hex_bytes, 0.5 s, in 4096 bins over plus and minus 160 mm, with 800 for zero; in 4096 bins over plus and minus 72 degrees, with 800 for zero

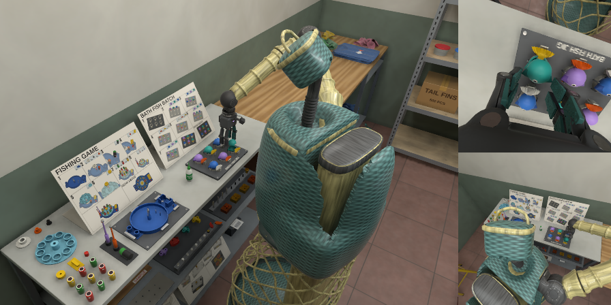R 25 1058 1485, 0 100 0, -55 0 -84, 57. Camera 1137, 2 61 79, 100 -3 0

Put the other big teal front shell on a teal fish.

81A7F594E7FC7F77F266F
